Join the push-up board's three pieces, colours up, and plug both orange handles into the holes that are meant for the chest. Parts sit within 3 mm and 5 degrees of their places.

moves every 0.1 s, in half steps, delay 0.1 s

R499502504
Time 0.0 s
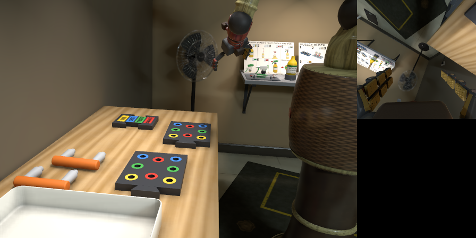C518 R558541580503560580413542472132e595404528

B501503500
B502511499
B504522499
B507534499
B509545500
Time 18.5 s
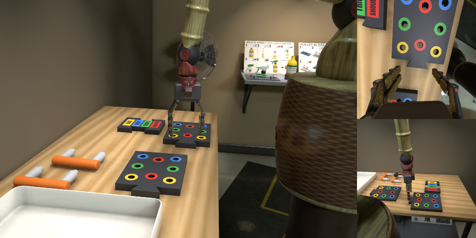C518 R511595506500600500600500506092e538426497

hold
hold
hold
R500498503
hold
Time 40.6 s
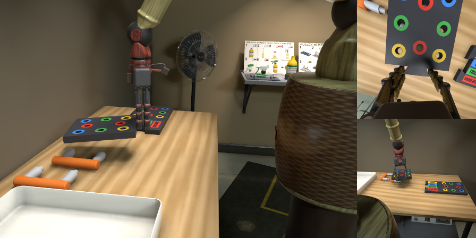C518 R472580489501600500469500595070e534426480

R493494557499454504500
R493496557499454504500
R491494558499454504500
R491494558500454503500
R493494560499454504500
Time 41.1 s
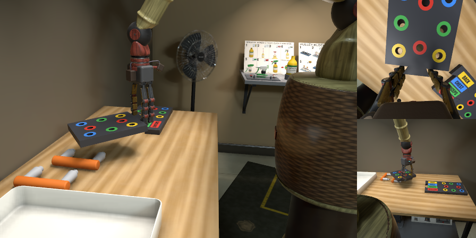C518 R470580505501600500428501569070e533429490

R493496560499454504500
R492494564499454504500
R491494566499456504500
R490498567499456504500
R491502568499456502500
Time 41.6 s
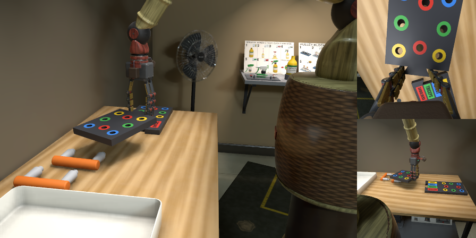C518 R467580520500600500407500536070e534432497

R490508570499456502500
R491516573498460503500
R491530568499472504500
R493540560499484504500
R496548539
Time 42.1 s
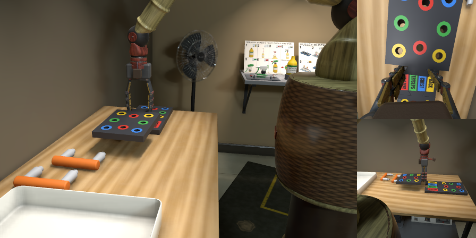C518 R464586540500600501400500498070e532444509

R499544522499498502500
R501534506
R501518498
R502506497
hold
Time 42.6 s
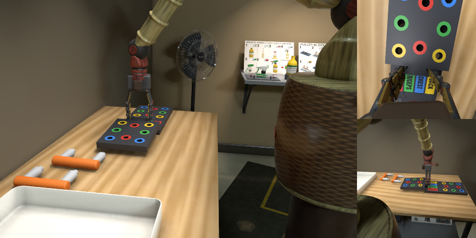C518 R463596545500600501400500496070e530452512

R504494498496500499500
hold
R501494498496498499500
hold
hold
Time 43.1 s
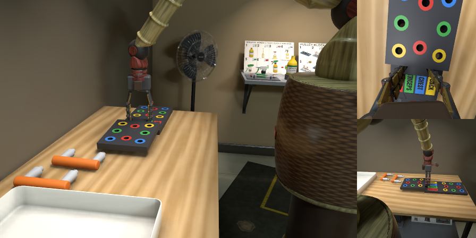C518 R463596545500600500400500496070e530452512

hold
hold
R502494497
R504494495
hold
R502494497496500499500
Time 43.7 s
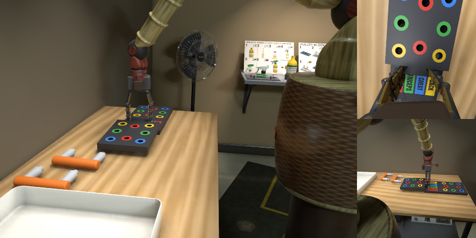C518 R463596544500600500400500495070e530452512

R501494498
hold
R503496500
R501500498
R501504498
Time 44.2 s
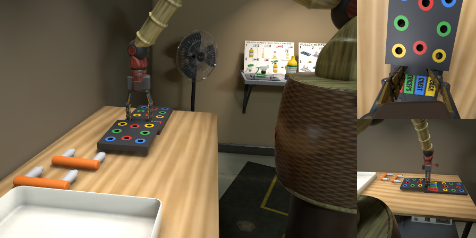C518 R463597544501600500400501495070e530453512

R498506499
R500504500
R501498498
hold
hold
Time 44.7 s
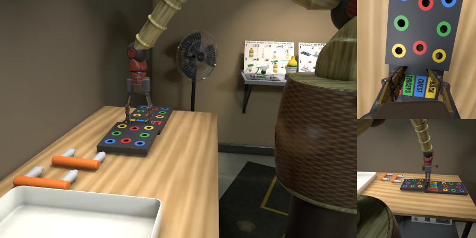C518 R463599545501600500400501495070e529455512

hold
R501498498
R504500498
R504500498497498500500
hold
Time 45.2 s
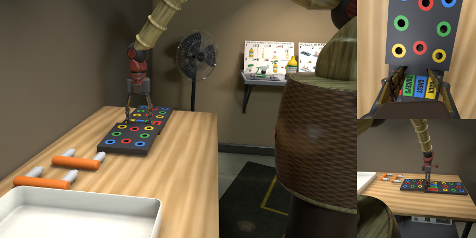C518 R463600544501600500400501495070e529455512

R501496498
R500498500
R503500500
R503502500
hold
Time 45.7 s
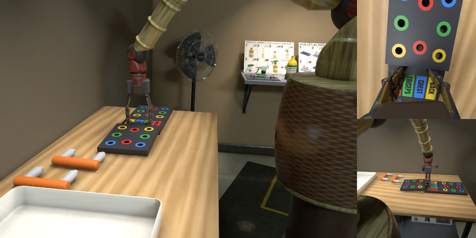C518 R463601545501600500400501494070e529456512

hold
hold
R501494498500500500500
hold
R503496500
R503498500
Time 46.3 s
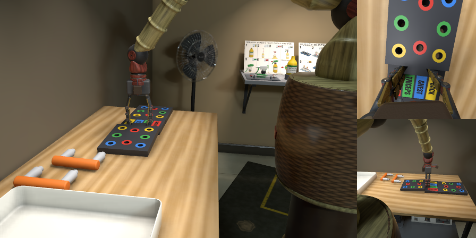C518 R463601545501600500400501494070e529456512

R503502500500500500513
hold
hold
hold
hold
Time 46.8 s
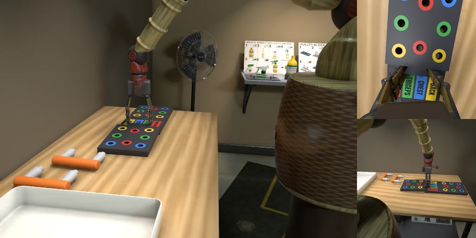C518 R463602545500600499400500494070e529457513

hold
R502496497503500500500
hold
R503496500
R502490501
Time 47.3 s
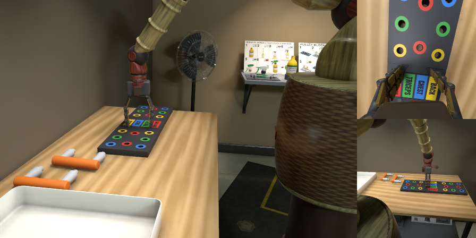C518 R463602545501600500400501494083e529457512

R503486502
R502488501
hold
hold
hold
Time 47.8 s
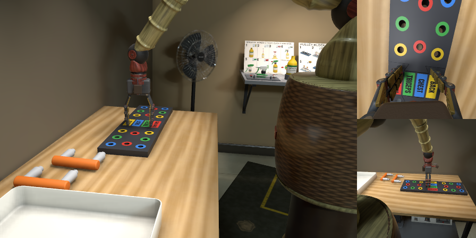C518 R463600545501600500400501494083e529456512

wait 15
R503492500500500500464
R503480500
R501468496500502503500
R492456474504510508500
R483454450508518513500
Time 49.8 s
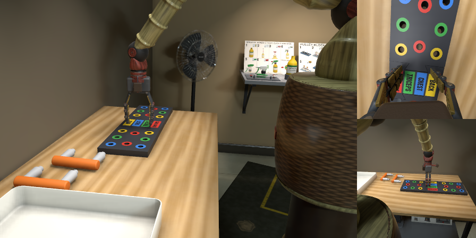C518 R463596545499600501400499496078e530450511

R473462422509524522500
R466478405508528529500
R462488397505532534500
R461490398500534537500
R463490402491536538500
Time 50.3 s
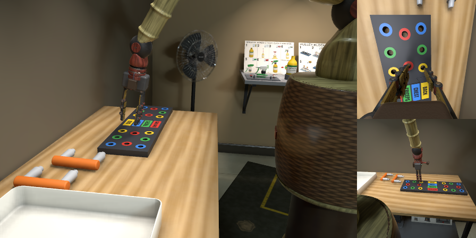C518 R454590523477597510405475520047e530438495

R466492405486538539500
R466492405478538536500
R465494404473538532500
R463492400467538528500
R464494391460542523500
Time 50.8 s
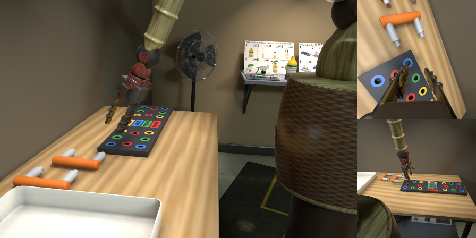C518 R444588499451587508429455554047e529438482

R466494392460542513500
R465494399462540504500
R465494399464540498500
R465494399469540492500
R471496406475538486500
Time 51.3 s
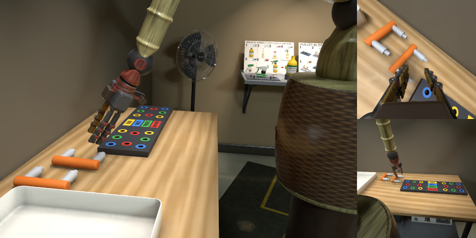C518 R434588471447585500460475588047e526440467

R473494412481534486500
R477496410486534485500
R474496401490538483500
R469498397495540484500
R465500399497538488500
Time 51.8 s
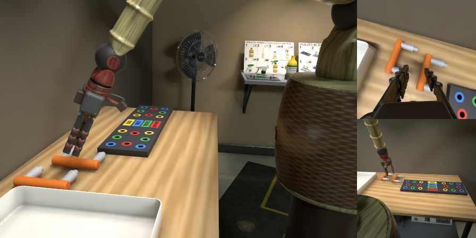C518 R426587446460592503489492599047e523447450

R467504413499532492500
R473506430500524497500
R479508454499516502500
R487512478499512502500
R495510494
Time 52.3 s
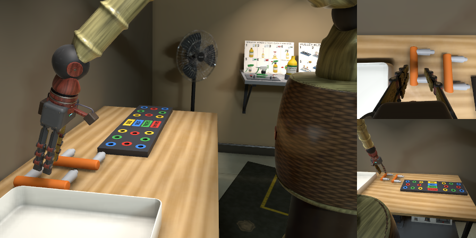C518 R418590427467594511512492599047e520459439

R500504500499502502500
hold
hold
hold
hold
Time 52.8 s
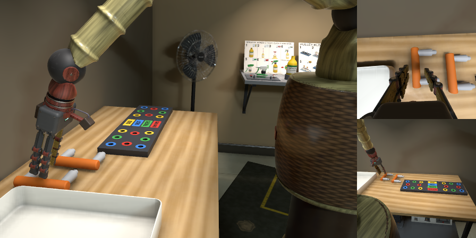C518 R417592427467594512514493599047e520460439

hold
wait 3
R504494505
hold
hold
hold
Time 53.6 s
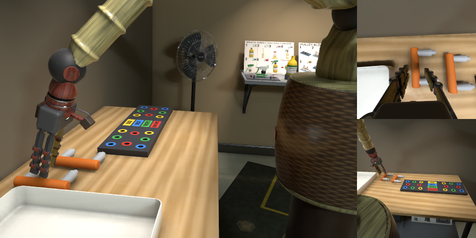C518 R417592427467594512514493599047e520460439

R502504501
R498514499
R494530501500498500500
R490538503
R489540504499498502500
R489534504
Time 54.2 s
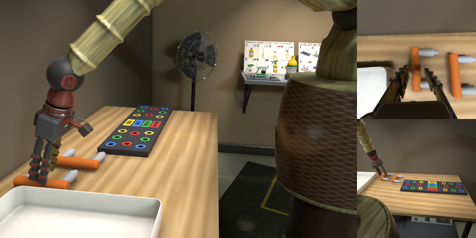C518 R415599427467594511513493599047e517469439

R494522505
R498512503
hold
R503498502
hold
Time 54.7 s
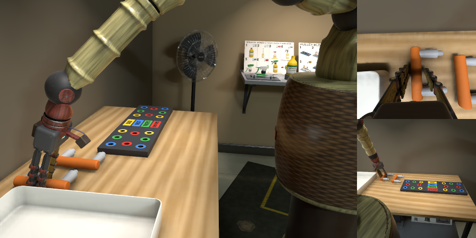C518 R413604428467594511513493599047e517473439

hold
R503494502500500500496
R503494502500500500460
R502494501502500501460
R502496501502500501460
R504496501
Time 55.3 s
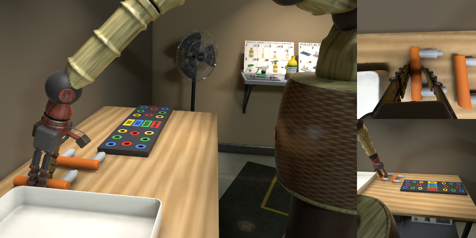C518 R413604428467594511513493599046e517473439

R504496501500500500460
hold
hold
hold
R503494502
